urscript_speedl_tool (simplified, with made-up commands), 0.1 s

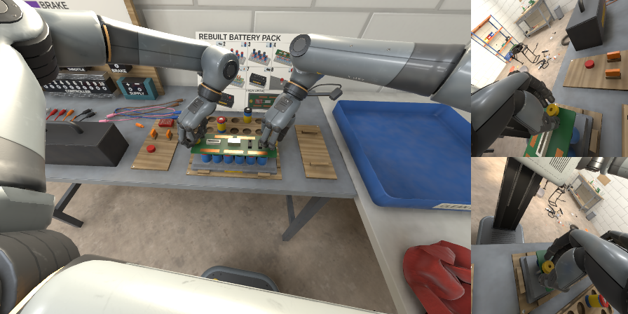R 123 388 369, -1 100 0, -74 0 -67, 29, tips 17 24 124, 26 69 125, 6 70 124, -13 41 62. L -124 388 383, 0 100 -1, 74 1 67, 28, tips 17 -24 123, 26 -69 124, 6 -69 124, -13 -40 63. Base. Head 9 52. Camera 496, 0 78 62, 100 0 0

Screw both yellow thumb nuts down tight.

right: speedl(in_tool([0.000, 0.000, 0.000, -0.02, 0.00, -2.01]), a=5)
right: rq_move(176)
right: set_thumb([0.000, 0.000, 0.000])
right: set_index([0.000, 0.000, 0.000])
right: set_middle([0.000, 0.000, 0.000])
right: set_ring([0.000, 0.000, 0.000])
left: speedl(in_tool([0.007, -0.004, 0.002, -0.02, 0.03, -2.01]), a=5)
left: rq_move(180)
left: set_thumb([0.000, 0.000, 0.000])
left: set_index([0.000, 0.000, 0.000])
left: set_middle([0.000, 0.000, 0.000])
left: set_ring([0.000, 0.000, 0.000])
set_base([0.000, 0.000, 0.00])
set_head([0.00, 0.00])
